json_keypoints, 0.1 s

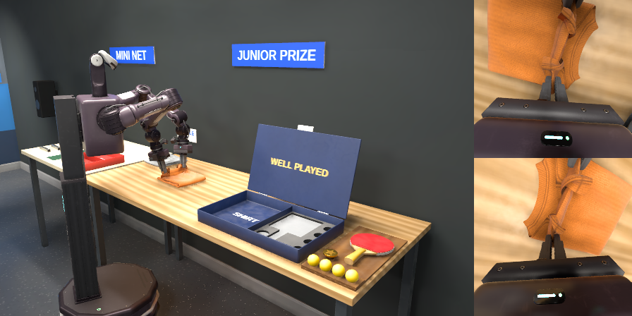R 361 53 858, 21 -8 -97, 66 -73 21, 5. L 491 100 859, -11 -20 -97, -46 88 -13, 7. Base. Camera -184 -1986 1500, 43 87 -27, 90 -44 -1
{"right": {"points": [335.6, 62.5, 975.1, 353.2, 61.6, 855.7, 369.7, 43.5, 860.9]}, "left": {"points": [503.6, 124.7, 975.3, 484.3, 112.4, 856.7, 496.8, 88.6, 860.3]}, "base": [0.0, 0.0, 0.000]}

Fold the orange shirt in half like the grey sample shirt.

{"right": {"points": [332.9, 72.3, 962.3, 352.1, 68.3, 843.5, 365.5, 54.1, 847.8]}, "left": {"points": [501.1, 134.9, 961.1, 481.9, 120.6, 842.8, 494.0, 97.6, 846.5]}, "base": [-0.1, 0.1, 0.000]}
